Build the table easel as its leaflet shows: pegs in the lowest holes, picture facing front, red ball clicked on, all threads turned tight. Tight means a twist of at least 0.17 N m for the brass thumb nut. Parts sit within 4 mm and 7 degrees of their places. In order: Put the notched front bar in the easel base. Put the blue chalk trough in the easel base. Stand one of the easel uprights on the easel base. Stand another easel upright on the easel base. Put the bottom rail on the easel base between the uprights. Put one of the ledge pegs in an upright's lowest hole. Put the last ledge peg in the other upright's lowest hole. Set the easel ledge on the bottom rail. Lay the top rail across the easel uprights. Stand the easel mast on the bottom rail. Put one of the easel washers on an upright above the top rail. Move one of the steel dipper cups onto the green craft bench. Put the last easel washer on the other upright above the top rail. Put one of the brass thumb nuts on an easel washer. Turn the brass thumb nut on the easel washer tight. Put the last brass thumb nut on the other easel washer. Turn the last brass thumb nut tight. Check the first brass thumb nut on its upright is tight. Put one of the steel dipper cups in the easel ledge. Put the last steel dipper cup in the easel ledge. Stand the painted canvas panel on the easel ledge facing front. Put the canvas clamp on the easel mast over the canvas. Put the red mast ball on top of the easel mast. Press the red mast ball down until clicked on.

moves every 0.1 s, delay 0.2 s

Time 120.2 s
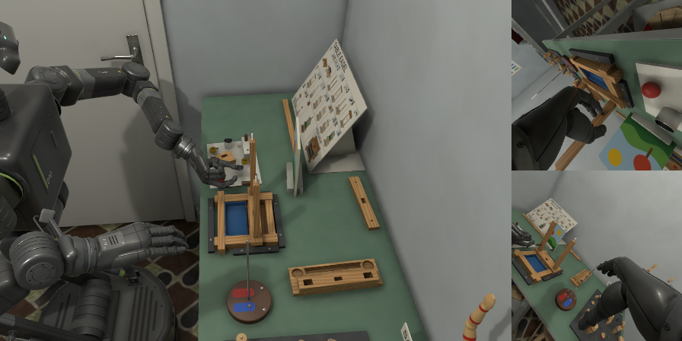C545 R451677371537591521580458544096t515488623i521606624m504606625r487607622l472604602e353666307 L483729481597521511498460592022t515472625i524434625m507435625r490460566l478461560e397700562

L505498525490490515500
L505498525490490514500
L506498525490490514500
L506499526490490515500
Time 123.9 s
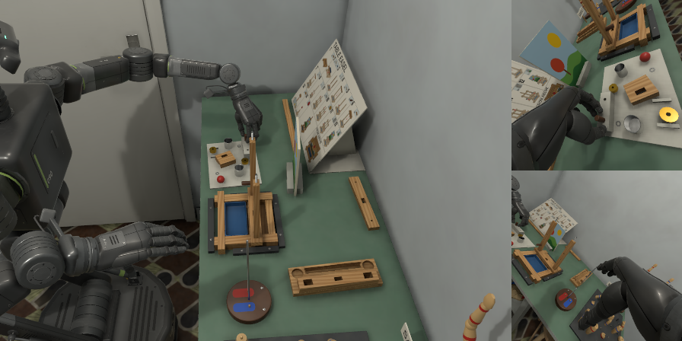C545 R451677372537591521580458544096t515488623i521606624m504606625r487607622l472604602e353665307 L492742539500600501439499579022t515472625i524435625m507434625r490460566l478461560e404686563

Lt500495500i500505500m500505500
Lt500495500i500506500m500505500
Lt500494500i500506500m500505500
Lt500500499i499501500m500505500
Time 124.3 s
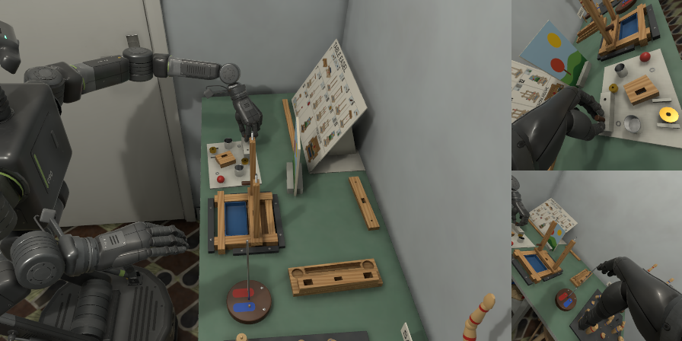C545 R451677372537591521580458544096t515488623i521606624m504606625r487607622l472604602e353665307 L492742539500600501439499579008t515465625i524442626m507441625r490460566l478461560e404686563

Lt500496499i499503499m500501500
Lt501491497i499505498m499502498r500500499l501500498
Lt501490497r500500497
L500494500l501500497
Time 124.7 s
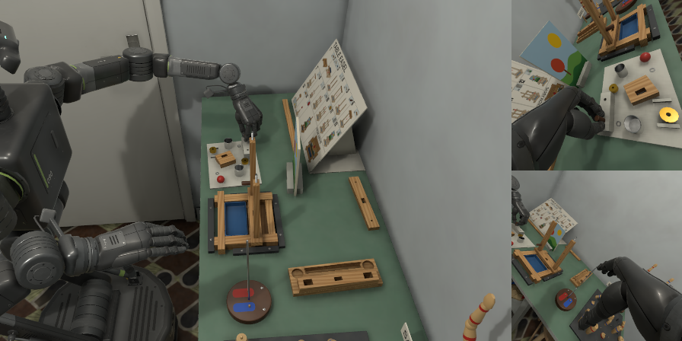C545 R451677372537591521580458544096t515488623i521606624m504606625r487607622l472604602e353665307 L492742539500600501439499579005t515465625i524444626m507445626r490460566l478461560e404685563

L500489500t501493498m500502499r500500497
L500484500i498506498r500500497l500500498
L499484500r500500497l500500498
L500479500
